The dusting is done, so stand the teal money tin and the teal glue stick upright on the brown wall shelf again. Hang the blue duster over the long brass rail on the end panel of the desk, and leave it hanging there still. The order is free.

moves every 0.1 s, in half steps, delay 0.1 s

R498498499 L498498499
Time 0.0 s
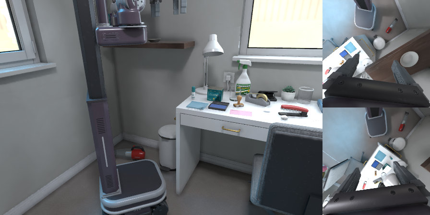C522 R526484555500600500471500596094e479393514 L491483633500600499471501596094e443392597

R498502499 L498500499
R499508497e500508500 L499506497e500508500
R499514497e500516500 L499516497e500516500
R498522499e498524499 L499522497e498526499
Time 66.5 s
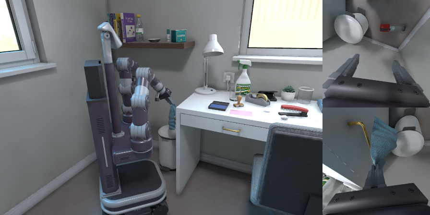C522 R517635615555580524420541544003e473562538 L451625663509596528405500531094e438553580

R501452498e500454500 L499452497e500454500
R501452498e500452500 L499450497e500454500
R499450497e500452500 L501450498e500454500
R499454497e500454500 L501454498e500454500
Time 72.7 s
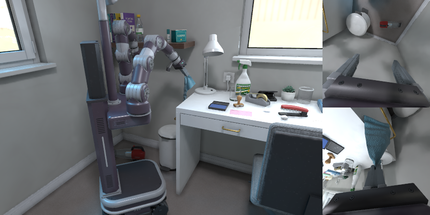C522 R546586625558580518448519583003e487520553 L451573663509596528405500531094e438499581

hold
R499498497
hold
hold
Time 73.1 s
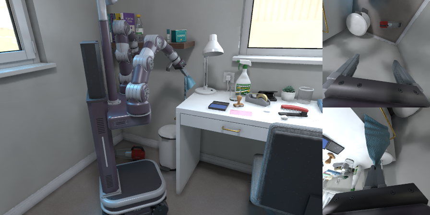C522 R546586625558580518448519583003e487520553 L451573663509596528405500531094e438499581

hold
hold
hold
hold
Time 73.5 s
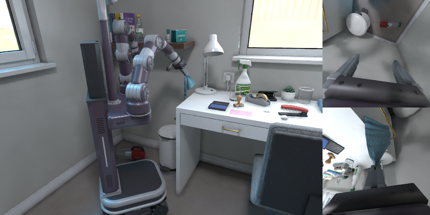C522 R546586625558580518448519583003e487520553 L451573663509596528405500531094e438499581

hold
hold
hold
hold
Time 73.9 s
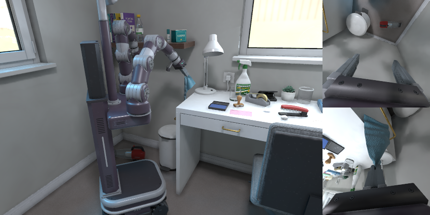C522 R546586625558580518448519583003e487520553 L451573663509596528405500531094e438499581

hold
hold
hold
hold
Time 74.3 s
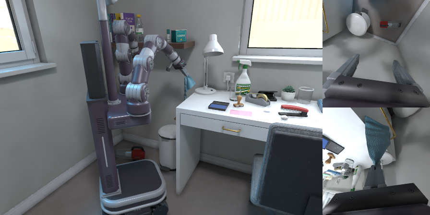C522 R546586625558580518448519583003e487520553 L451573663509596528405500531094e438499581

hold
hold
hold
hold
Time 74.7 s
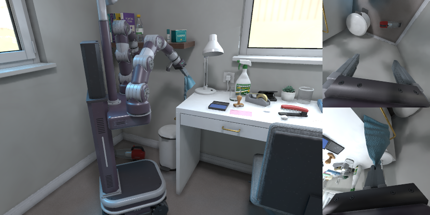C522 R546586625558580518448519583003e487520553 L451573663509596528405500531094e438499581

hold
hold
hold
hold
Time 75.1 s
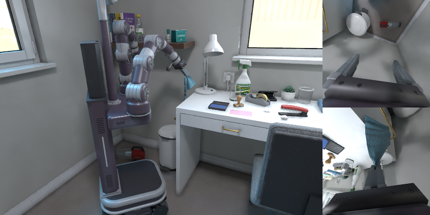C522 R546586625558580518448519583003e487520553 L451573663509596528405500531094e438499581

hold
hold
hold
hold
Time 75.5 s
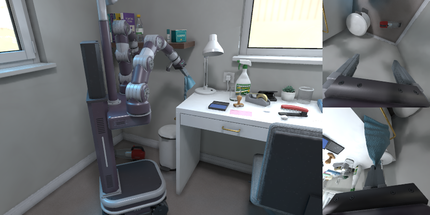C522 R546586625558580518448519583003e487520553 L451573663509596528405500531094e438499581

hold
hold
hold
hold
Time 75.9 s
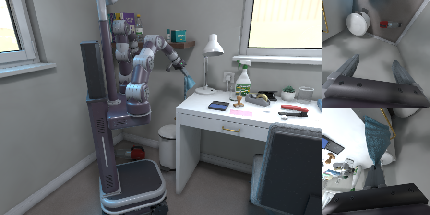C522 R546586625558580518448519583003e487520553 L451573663509596528405500531094e438499581

hold
hold
hold
hold
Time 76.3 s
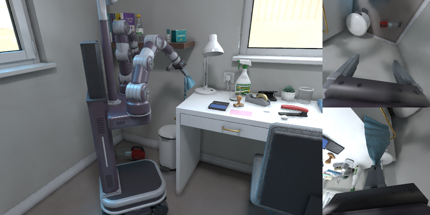C522 R546586625558580518448519583003e487520553 L451573663509596528405500531094e438499581

hold
R502502497503504502500
R506506494505508503500
R512512491509516505500
R518518489511520509500
R520522489513522510500
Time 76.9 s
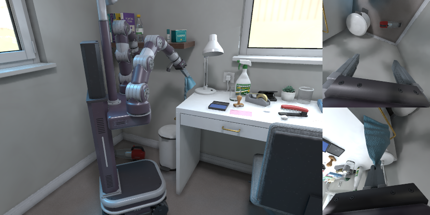C522 R548587624557580517453515587003e488521553 L451573663509596528405500531094e438499581

R519522488513522510500
R515516490510518506500
R508510493507512504500
R505504496503506502500
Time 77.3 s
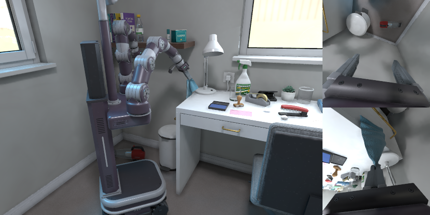C522 R552592622554583515466505594003e491523554 L451573663509596528405500531094e438499581

hold
hold
R498496499
hold
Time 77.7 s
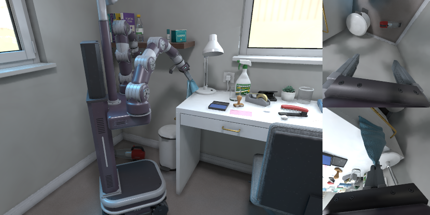C522 R552592622554583515469503595003e492523554 L451573663509596528405500531094e438499581

hold
hold
hold
hold
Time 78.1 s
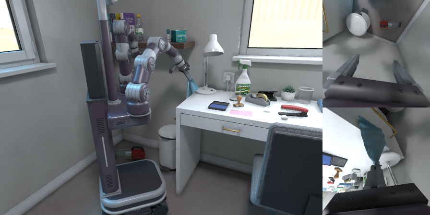C522 R552592622554583515468503595003e492523554 L451573663509596528405500531094e438499581

hold
hold
hold
R498510499
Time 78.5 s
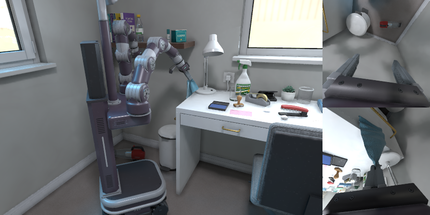C522 R552592622554583515468503595003e492523554 L451573663509596528405500531094e438499581

R497520498
R496530500499500497500
R495536501
R493540500498500496500
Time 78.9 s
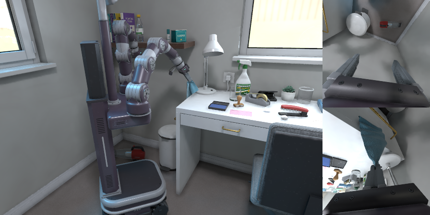C522 R552596623555582515469504595003e492524555 L451573663509596528405500531094e438499581

R493538500
R492538502499500497500
R489538503499500497500
R486540504498500496500
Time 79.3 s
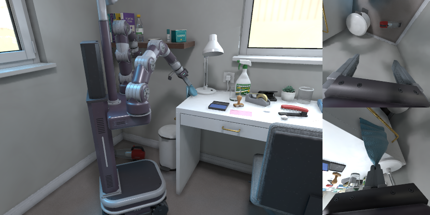C522 R550605623556582514469506595003e492528558 L451573663509596528405500531094e438499581

R485540505498500496500
R486538508498500496500
R484538507
R484540507499500497500
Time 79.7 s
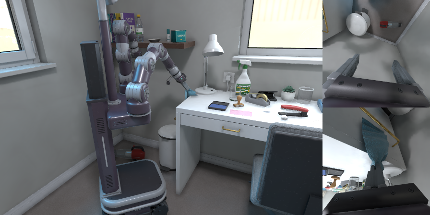C522 R548613625558580512469509595003e491533562 L451573663509596528405500531094e438499581

R487540506499500497500
R489542503499500497500
R492540502499500497500
R492542502499500497500
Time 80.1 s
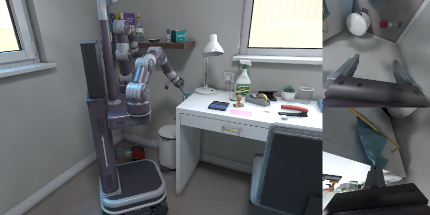C522 R545622626560579511469510595003e490538565 L451573663509596528405500531094e438499581

R494542503499500497500
R495542501499500497500
R493540500
R493536500499500497500
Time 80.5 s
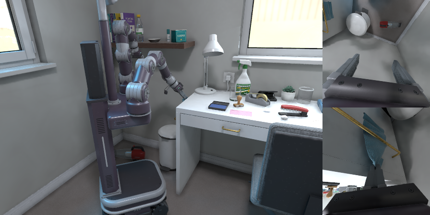C522 R544631627561578510469512594003e490544569 L451573663509596528405500531094e438499581

R495528501
R497514501
hold
hold
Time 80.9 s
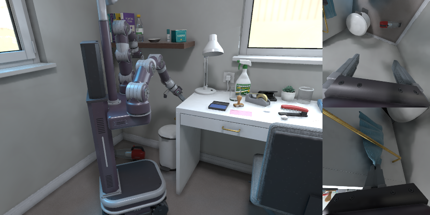C522 R543638627562578510470513594003e489549571 L451573663509596528405500531094e438499581

hold
hold
hold
hold
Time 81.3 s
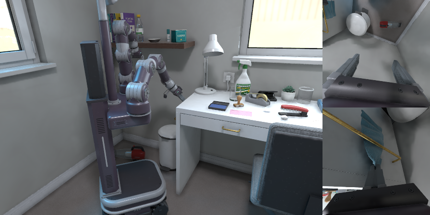C522 R543638627562578510470513594003e489549570 L451573663509596528405500531094e438499581

hold
hold
R491500504500502500500
R481500510499502502500
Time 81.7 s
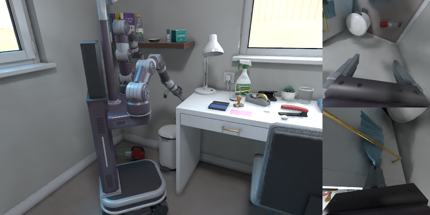C522 R543638627562578510470513594003e489549570 L451573663509596528405500531094e438499581

R470500515
R465504517499502502500
R462510517
R464510518499502502500
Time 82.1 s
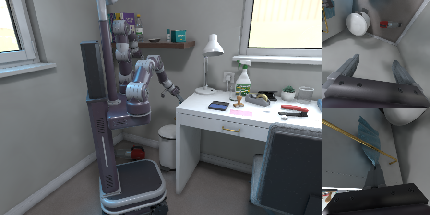C522 R537639630562578508471513595003e486551573 L451573663509596528405500531094e438499581

R467516518498500503500
R468520516498500503500
R471526514498502503500
R473526515
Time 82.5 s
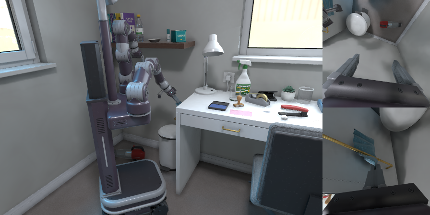C522 R530642634560580506471514595003e483555576 L451573663509596528405500531094e438499581

R474530513499502502500
R479534509501502503500
R483538509500502504500
R486536508
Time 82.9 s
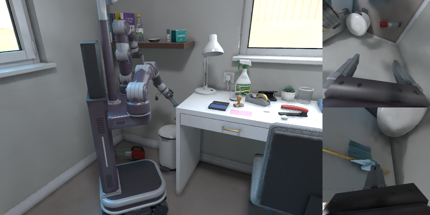C522 R525649637559581504473515595003e480562578 L451573663509596528405500531094e438499581

R488532505499500502500
R491524504
R495512501
R498504499
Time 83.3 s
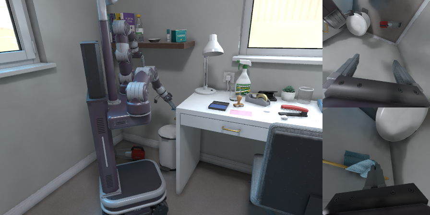C522 R522656638558582503473515595003e479569580 L451573663509596528405500531094e438499581

hold
hold
hold
hold
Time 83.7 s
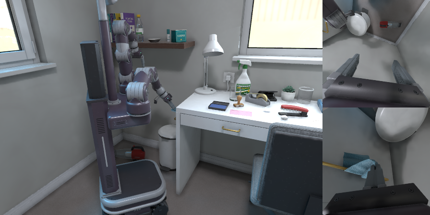C522 R522657639558582504473515595003e479570580 L451573663509596528405500531094e438499581

hold
R500498500
hold
hold
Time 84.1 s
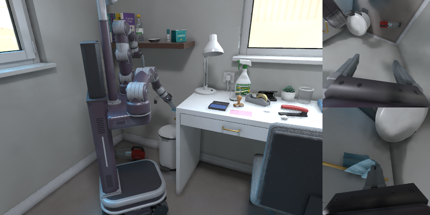C522 R522656639558582504473515595003e479570580 L451573663509596528405500531094e438499581

hold
hold
hold
hold
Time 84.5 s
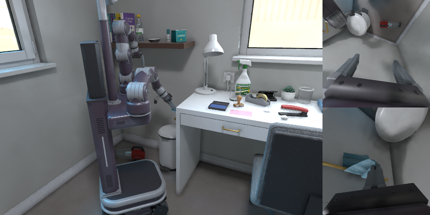C522 R522656639558582504473515595003e479570580 L451573663509596528405500531094e438499581

hold
R508500493499502502500
R516506488
R520516486
R517524487499500502500
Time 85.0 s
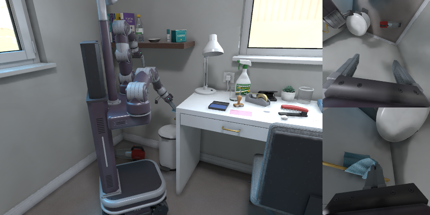C522 R524658638557582503473515595003e480570580 L451573663509596528405500531094e438499581

R513528489499502502500
R512530491499502502500
R514530492499502502500
R517528491498502503500
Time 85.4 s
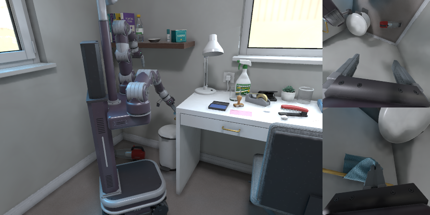C522 R527664635556583501474516595003e483575580 L451573663509596528405500531094e438499581

R515524490
R512518491
R506510494
R502502497
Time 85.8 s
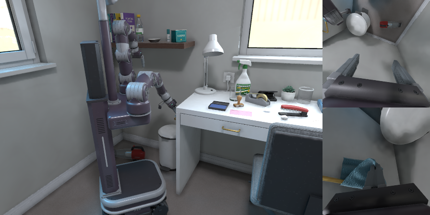C522 R530669634555584500475516595003e485579580 L451573663509596528405500531094e438499581

hold
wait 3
R496488500
R493476500
R491466504501498498500
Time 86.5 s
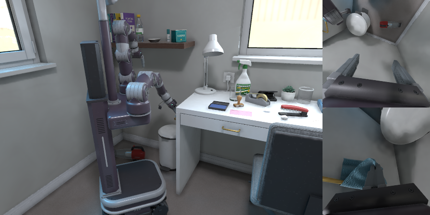C522 R530668634555584500474516595003e485579579 L451573663509596528405500531094e438499581

R491460504502498497500
R497456501502498497500
R502456497502498497500
R508458493503498495500
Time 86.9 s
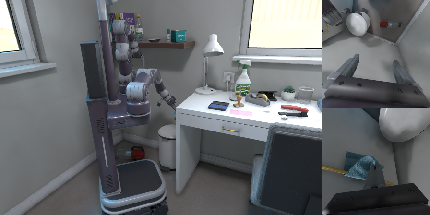C522 R529661635556583502473516595003e484572579 L451573663509596528405500531094e438499581

R512462491
R512464491502500497500
R511472493502498497500
R506482494
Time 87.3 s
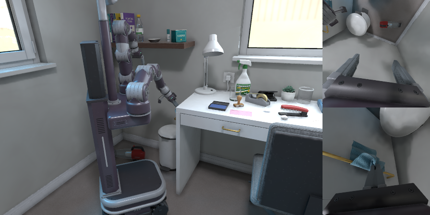C522 R531653634558581504472515595003e484564577 L451573663509596528405500531094e438499581

hold
R499498497500502500500
hold
hold
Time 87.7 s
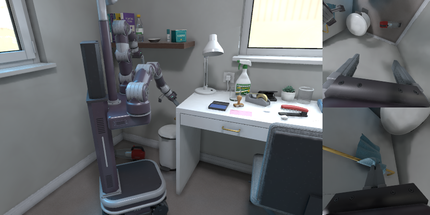C522 R532651633559580505472515595003e484562577 L451573663509596528405500531094e438499581

hold
hold
hold
hold
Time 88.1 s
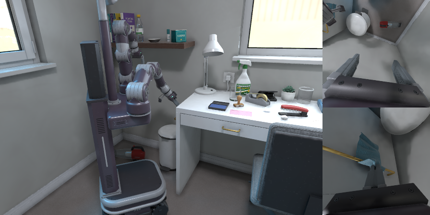C522 R532651633559581505472515595003e484562577 L451573663509596528405500531094e438499581

R497506501
R494516503499500502500
R491522504498502503500
R490522506
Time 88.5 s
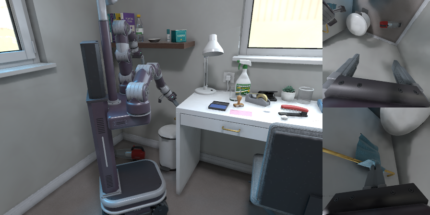C522 R531653634559581504472515595003e484564577 L451573663509596528405500531094e438499581

R492526502499502502500
R496528500501502503500
R500528500500502504500
R504526498498502503500
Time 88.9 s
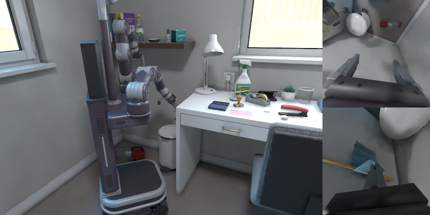C522 R529658634557582503473515595003e484569579 L451573663509596528405500531094e438499581

R505524496
R505520496499500502500
hold
R499502497
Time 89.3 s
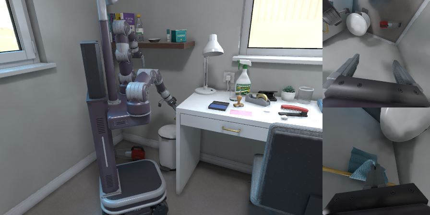C522 R530664634556583501474516595003e485574579 L451573663509596528405500531094e438499581

R498498499
hold
hold
hold
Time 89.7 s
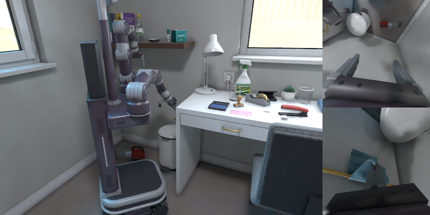C522 R530664634555583501474516595003e485575579 L451573663509596528405500531094e438499581

hold
hold
hold
R499498497500502500522
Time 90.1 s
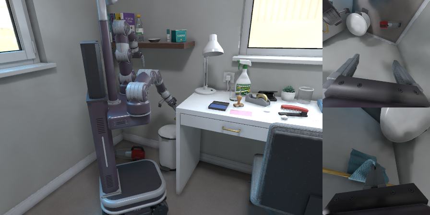C522 R530664634555583501474516595003e485575579 L451573663509596528405500531094e438499581

hold
hold
hold
hold
